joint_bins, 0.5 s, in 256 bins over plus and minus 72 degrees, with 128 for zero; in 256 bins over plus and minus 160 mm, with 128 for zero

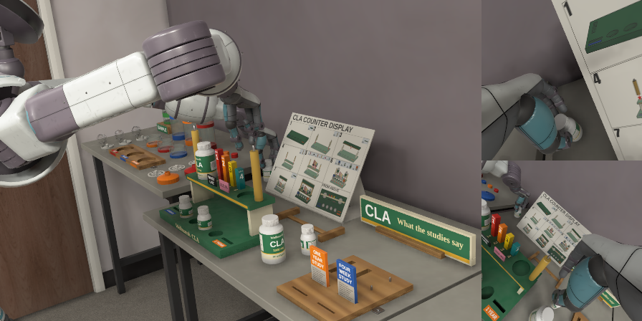R joints 148 60 -121 127 71 -57 59, 637 -194 333, 1 0 -100, 97 26 1, 15, tips 22 34 153, 23 83 155, 9 54 93. L joints 108 29 -108 53 66 -47 60, 1009 293 78, 0 0 -100, -95 -32 0, 40, tips 22 -29 153, 34 -90 154, 9 -89 154. Torso joints 481. Base. Camera -136 -1506 744, 47 83 -29, 85 -52 -10

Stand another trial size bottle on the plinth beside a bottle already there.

128 128 128 128 128 128 128 31 128 128 128 128 128 128 128 128 128 128 128 128 128 128 128 128 95 128 128 128 128 127 128 128 128 128 128 128 128 128
